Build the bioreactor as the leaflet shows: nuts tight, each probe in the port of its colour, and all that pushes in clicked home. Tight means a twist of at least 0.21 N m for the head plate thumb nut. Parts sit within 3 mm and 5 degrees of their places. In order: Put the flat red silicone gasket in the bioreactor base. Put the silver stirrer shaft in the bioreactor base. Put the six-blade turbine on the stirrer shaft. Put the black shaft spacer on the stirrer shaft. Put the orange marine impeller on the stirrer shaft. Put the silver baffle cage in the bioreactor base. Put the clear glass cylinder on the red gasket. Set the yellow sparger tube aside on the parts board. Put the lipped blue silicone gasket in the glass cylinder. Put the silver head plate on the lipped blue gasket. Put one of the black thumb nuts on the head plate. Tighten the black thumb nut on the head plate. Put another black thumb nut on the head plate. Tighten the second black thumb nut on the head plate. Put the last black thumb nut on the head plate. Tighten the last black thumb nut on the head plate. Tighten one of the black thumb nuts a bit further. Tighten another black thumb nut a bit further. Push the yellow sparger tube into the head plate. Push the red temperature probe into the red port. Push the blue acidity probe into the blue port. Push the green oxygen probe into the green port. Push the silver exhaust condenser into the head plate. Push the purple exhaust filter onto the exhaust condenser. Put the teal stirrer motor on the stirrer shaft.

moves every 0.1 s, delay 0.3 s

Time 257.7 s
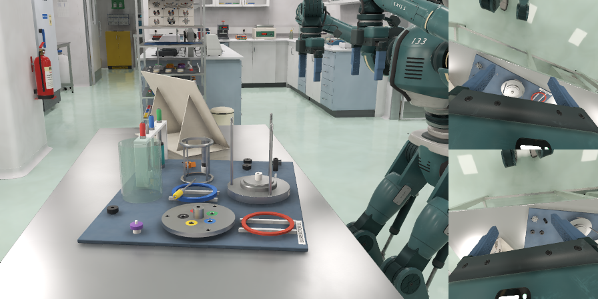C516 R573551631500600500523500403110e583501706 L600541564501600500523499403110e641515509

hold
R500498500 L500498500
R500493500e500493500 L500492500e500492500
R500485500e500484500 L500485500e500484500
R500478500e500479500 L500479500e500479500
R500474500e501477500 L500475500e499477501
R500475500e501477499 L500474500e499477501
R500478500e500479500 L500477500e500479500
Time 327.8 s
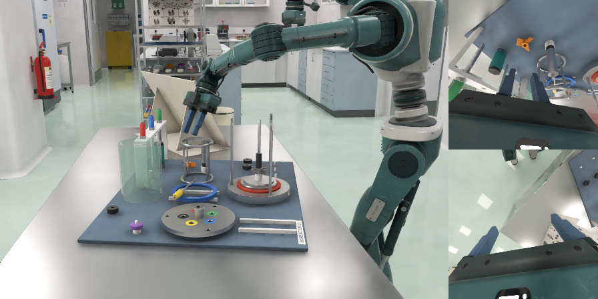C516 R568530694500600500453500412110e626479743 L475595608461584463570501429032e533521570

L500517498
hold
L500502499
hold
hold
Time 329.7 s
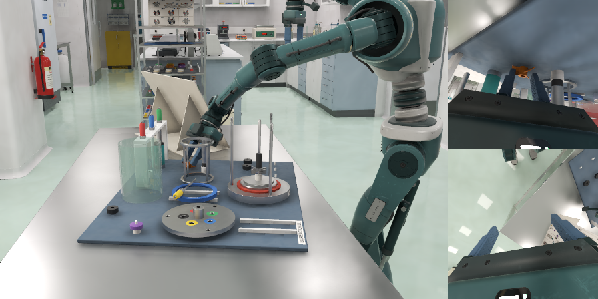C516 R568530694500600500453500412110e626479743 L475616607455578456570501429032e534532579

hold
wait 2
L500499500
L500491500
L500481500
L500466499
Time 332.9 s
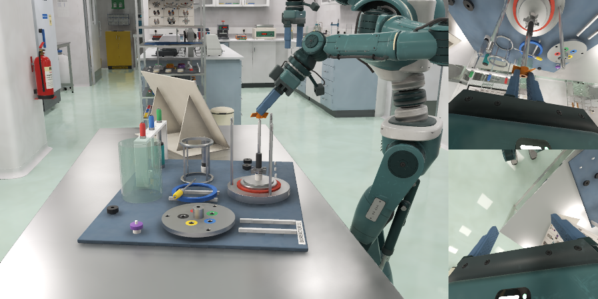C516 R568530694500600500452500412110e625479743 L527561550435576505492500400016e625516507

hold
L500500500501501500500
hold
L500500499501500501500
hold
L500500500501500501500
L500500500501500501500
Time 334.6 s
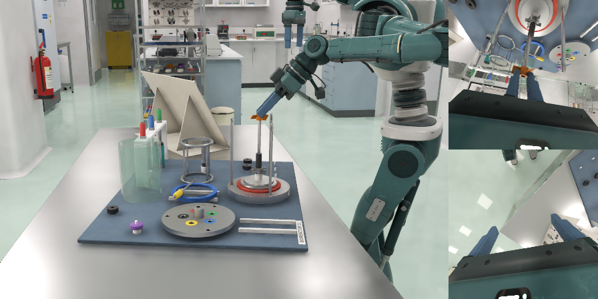C516 R568530694500600500453500412110e625479743 L527563550433574509491504400016e627517507

L500504500
hold
hold
hold
L500505501e501506500
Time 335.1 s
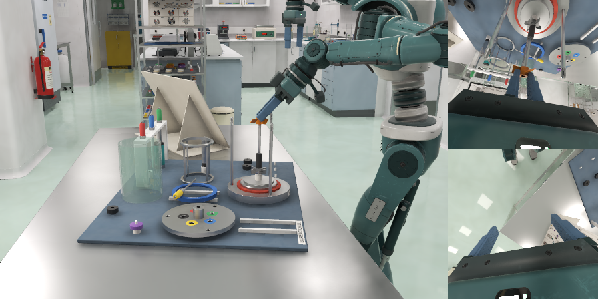C516 R568530694500600500453500412110e625479743 L527565550434574509491504400016e627517507

L500511501
L500519500
L500526500
L500531500e498513501
L500530500e498516502
L500525500
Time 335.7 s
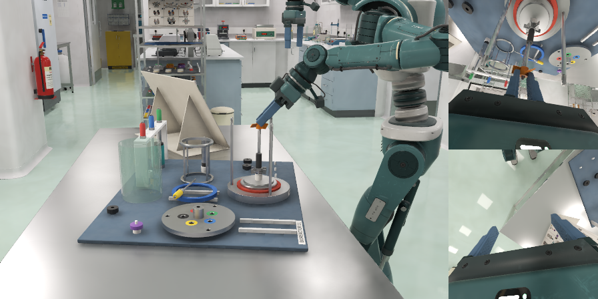C516 R568530694500600500452500412110e626479743 L527571550433574509491504400016e626520507

L500519501
L500512501
L500507500
L500503500
hold
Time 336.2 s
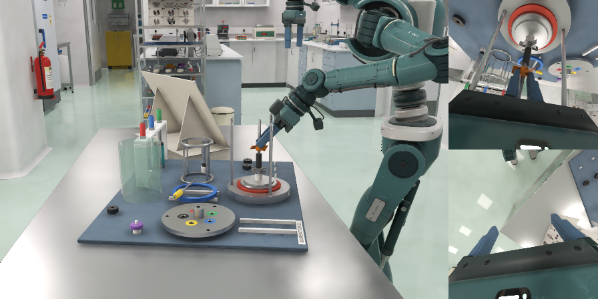C516 R568530694500600500453500412110e626479743 L527584551433574509492504400016e625526508

hold
L500501500501500500515
hold
L500500500500500500500
hold
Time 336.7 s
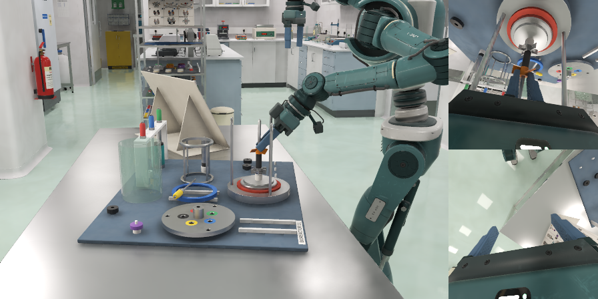C516 R568530694500600500453500412110e626479743 L527585551433574509492505400021e625526508

L500495500
L500487500
L500479500
L500472500e504489499
L500468500e505488499
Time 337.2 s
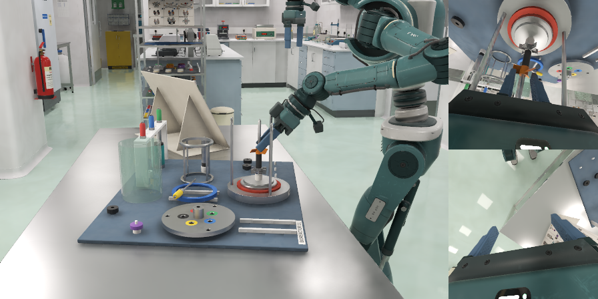C516 R568530694500600500453500412110e626479743 L527583550433574509492505400031e625524508

L500467500e504487499
L500468500e504488499
L499468500e501492500
L492474504500497497500
L481486511500492493500
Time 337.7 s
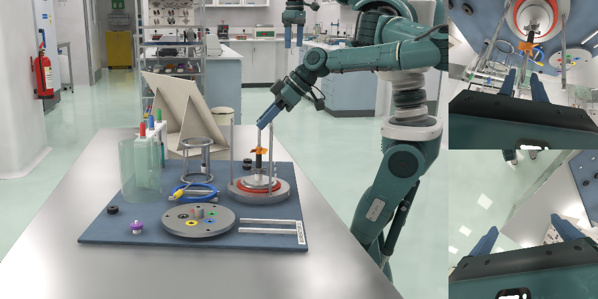C516 R568530694500600500453500412110e626479743 L527566551433574509491504400031e627518507

L469497517500488489500
L461503522500485486500
L459505525501483484500
L458505527502482484500
L458506527503483484500
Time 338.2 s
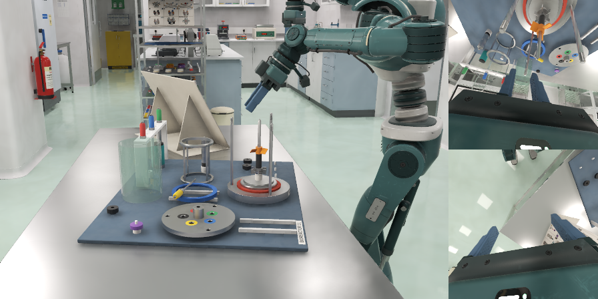C516 R568530694500600500453500412110e626479743 L515560557445584500508505400031e599514505

L459506528504483484500
L462508527505483485500
Re500500500 L465511526506483486500e452494540
L471515521506485487500
L478518515506486489500
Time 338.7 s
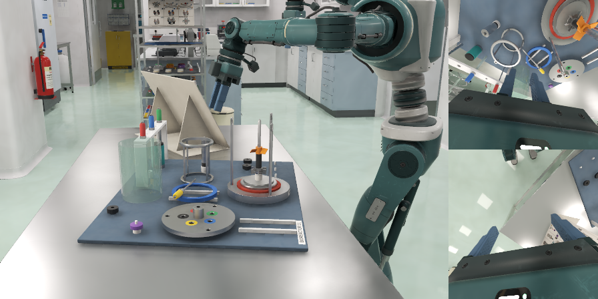C516 R568530694500600500453500412110e626479743 L493564571475597493541504409031e560510522

L488527509506488490500
L495535504505491493500
L499535501504494496500
L500527500502497498500
L500516500
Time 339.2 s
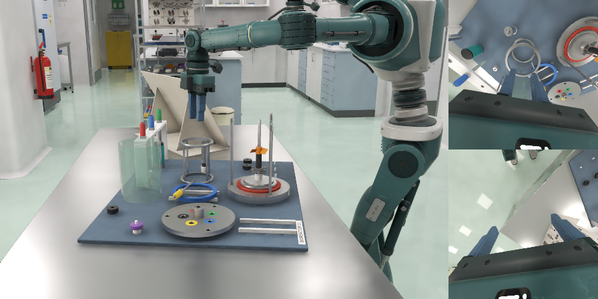C516 R568530694500600500453500412110e626479743 L484577579497600500562502422031e546511537

hold
hold
hold
hold
hold
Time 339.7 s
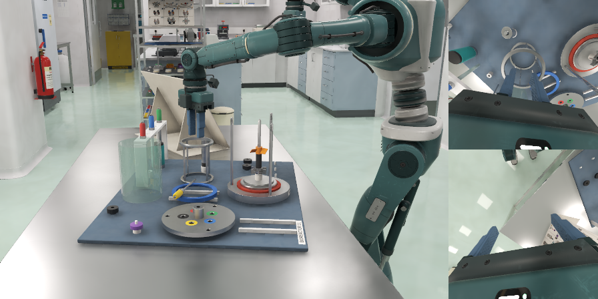C516 R568530694500600500453500412110e626479743 L484584579499600502564502423031e545514538

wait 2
L500500500500500500540
L500500500500500500540
L500500500500500500540
L500500500500500500540
L500500500500500500540
L500500500500500500540
L500500500500500500540
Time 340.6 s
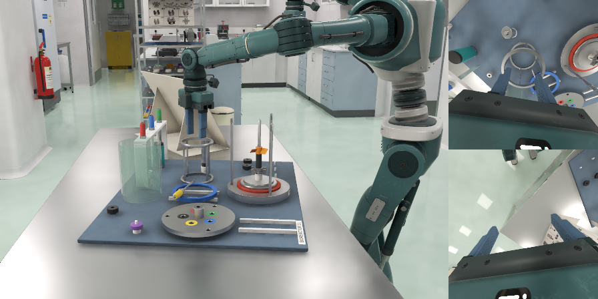C516 R568530694500600500453500412110e626479743 L484584579499600502564502423059e545514538

L500500500500500500534
hold
hold
hold
hold
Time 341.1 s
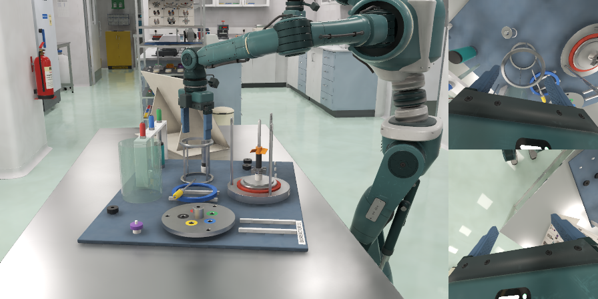C516 R568530694500600500453500412110e626479743 L484584579499600502564502423104e545514538

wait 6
L500504500
L500512500
L500517500
L500518500499499500500
L500513500
L500506500500500500500
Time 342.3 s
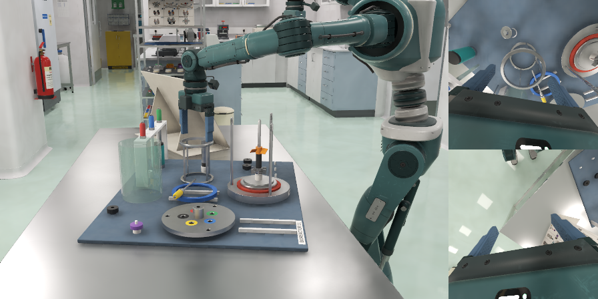C516 R568530694500600500453500412110e626479743 L484588579499600502564502423110e545515539

hold
hold
L500500499500500500460
L500500500500500500460
L500500500500500500460
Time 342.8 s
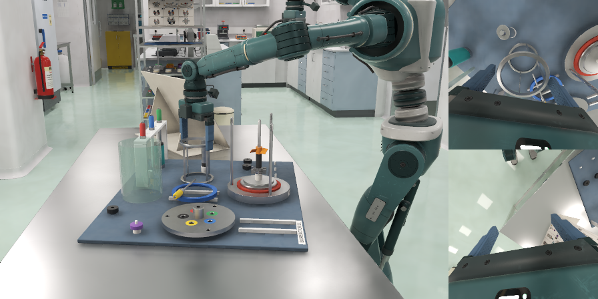C516 R568530694500600500453500412110e626479743 L484592579499600502565502424110e544516540

L500500500500500500490
L500498500500500500490
L500491500500500500490
L500480500
L500465500
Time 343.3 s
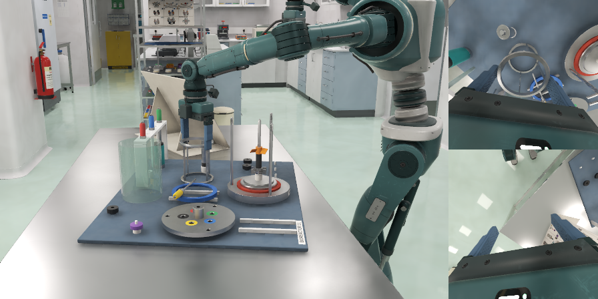C516 R568530694500600500453500412110e626479743 L484592579499600502565502424099e544516540

L501453500
Re500500500 L500446501e504482495
L500444500
L500443500500501500500
L502443500
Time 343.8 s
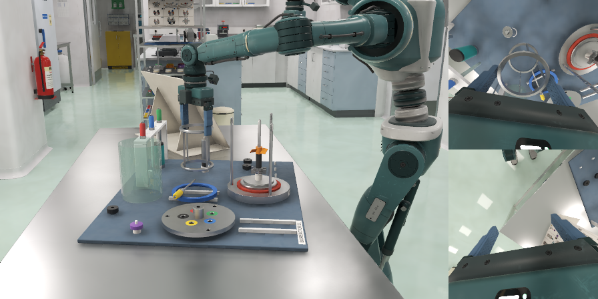C516 R568530694500600500453500412110e626479743 L484573579499600502564502424099e546510537

L506445497
L512448492
L523455485
L533464479501501500500
L540478473
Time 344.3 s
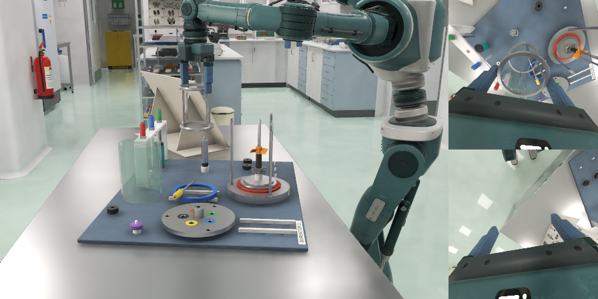C516 R568530694500600500452500412110e626479743 L485546578499600501564502423099e548503535

L544489470
L546497470
L546500470
L542500472
L538501475499501500500
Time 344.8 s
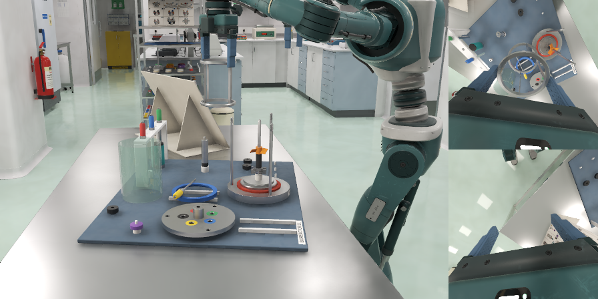C516 R568530694500600500453500412110e626479743 L505533565498600502563503422099e563506520

L531506480
L523512485
L514523491e524502490
L506535496e520498493
L502542499
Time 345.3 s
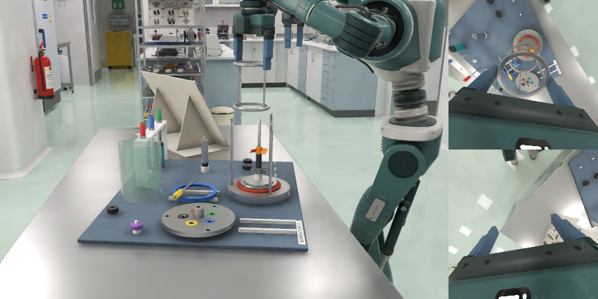C516 R568530694500600500452500412110e626479743 L525535552498600501562502422099e580513510

L500544500
L500545500
L500545500
L500544500
L500542500e499500501
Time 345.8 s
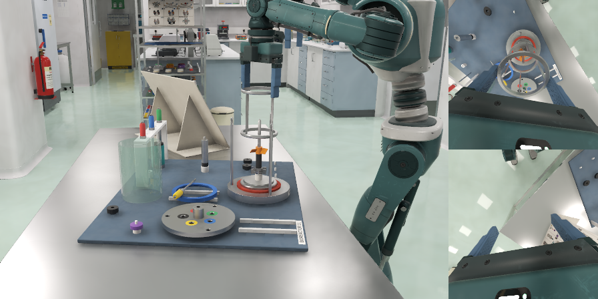C516 R568530694500600500452500412110e626479743 L527555550498600501562502422099e589512507

Re499501500 L500536500e497502501
L500527500
L500515501
L501506500
hold
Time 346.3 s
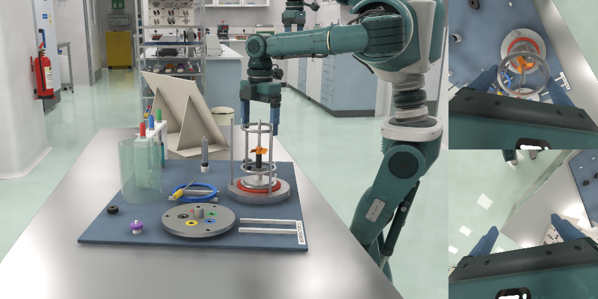C516 R568530694500600500453500412110e625479743 L527577550498600501562502422099e588512508

hold
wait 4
L500500501
L500502501500500499500
L500504501
L500504500
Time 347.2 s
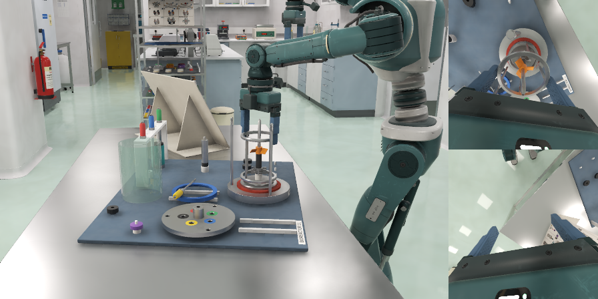C516 R568530694500600500452500412110e625479743 L527580550498600501562502422099e588512508

L500504500
L500504500
L500503500
hold
L500499500
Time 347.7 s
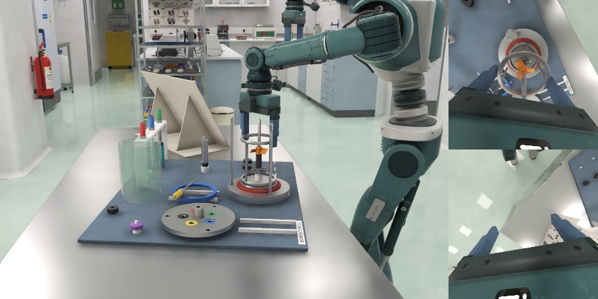C516 R568530694500600500453500412110e625479743 L527583550499600501562501422099e587512508

hold
hold
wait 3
L500500500500501500514
hold
L501500500500500500500
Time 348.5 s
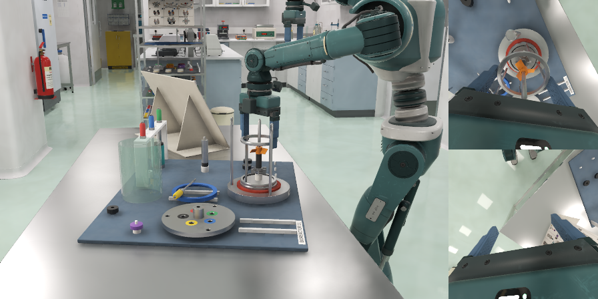C516 R568530694500600500453500412110e625479743 L527583550499600501562501422099e587511508

hold
L500498500
L500491500
L500484500
L500477500
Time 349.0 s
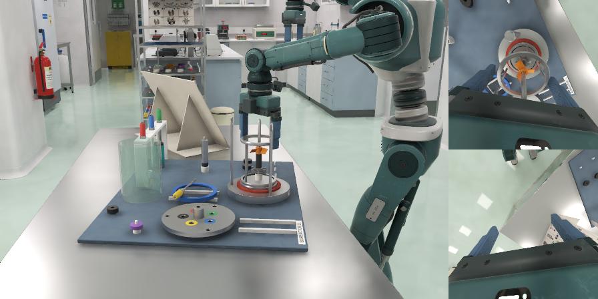C516 R568530694500600500453500412110e625479743 L527583550499600501562501422110e587511508

L500473500
L500472500
L500472500
L500471500
L500474500
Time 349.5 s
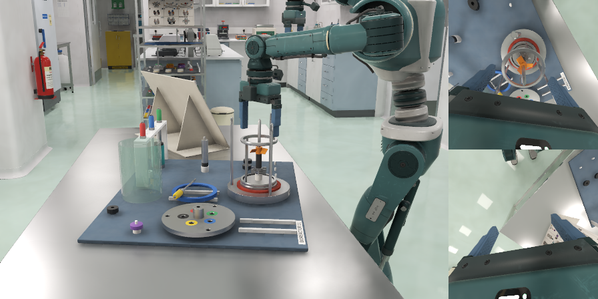C516 R568530694500600500453500412110e625479743 L527570550499600501562502421110e589511507

L500480500
L500487500
L500494500
L500498500
hold
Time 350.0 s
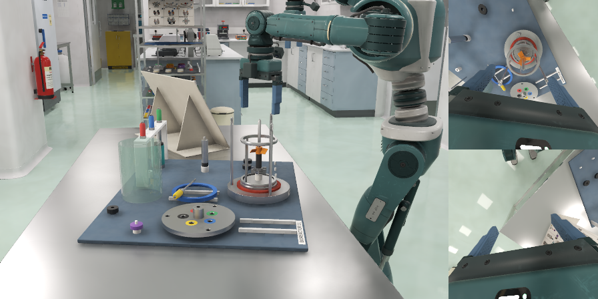C516 R568530694500600500453500412110e625479743 L527559550499600501562501421110e589511507

hold
B499501499
B495504493
B489510484
B482516474
B476522465
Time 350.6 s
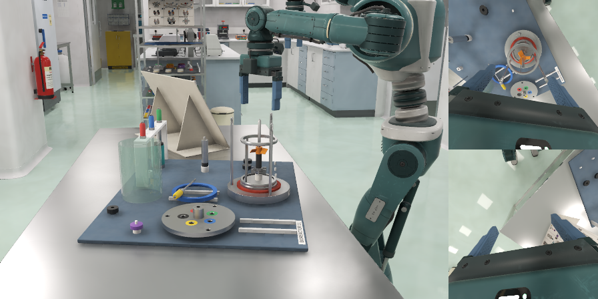C516 R569530694500600500452500412110e627479742 L527558550499600501561501421110e588511507

B471528457
B467532450
B464535446
B462537443
B461538441
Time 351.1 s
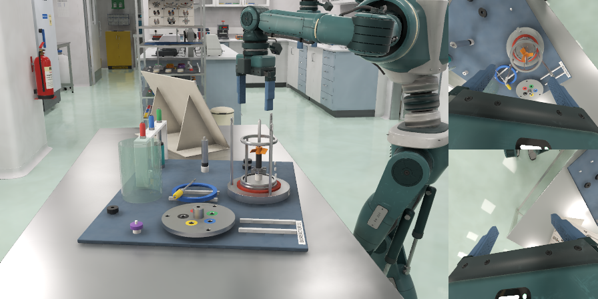C516 R584530687500600500440500420110e648479727 L523558550499600501550501413110e577511499

B461538440
B462537442
B464535445
B467532450
B471527456
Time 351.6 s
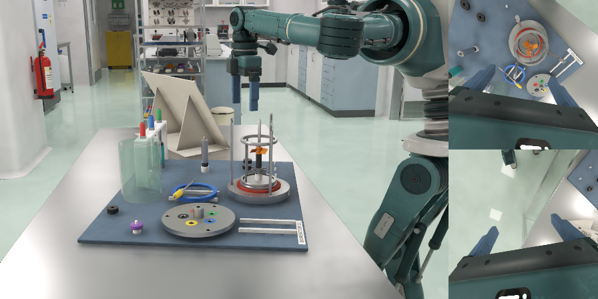C516 R606530671500600500424500435110e677479696 L516558551499600501530501405110e558511489

B476522464
B482517473
B488511482
B494505492
hold
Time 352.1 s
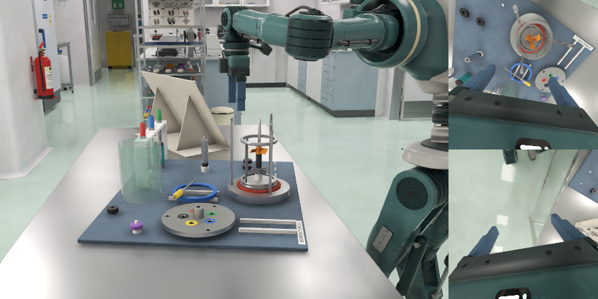C516 R618530657500600500415500447110e692479672 L512558552499600501515501401110e544511485

hold
hold
hold
hold
L493502499500494500460
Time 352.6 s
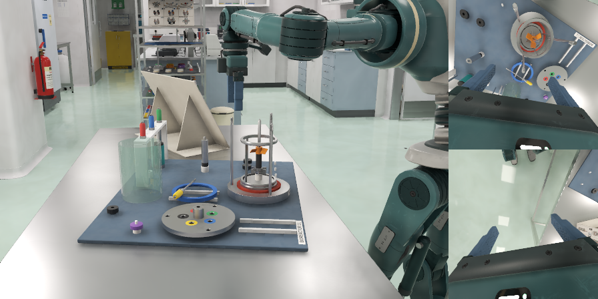C516 R619530656500600500415500448110e694479669 L511558553499600501514501401110e543511485

L484504499500487500460
L472507497500479500460
L463509496500472500460
L458511496500467500460
L455512496500466500460
